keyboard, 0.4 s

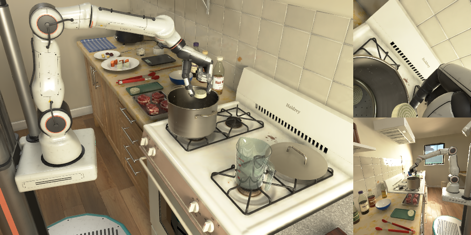R 100 552 1140, 12 93 -35, 94 1 33, 29, tips 21 32 177, 21 102 178, 9 63 92, -14 60 81, -31 59 74. Base. Camera 793, 0 51 86, 100 0 0

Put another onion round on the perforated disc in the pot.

> a1 f18 w1 x15
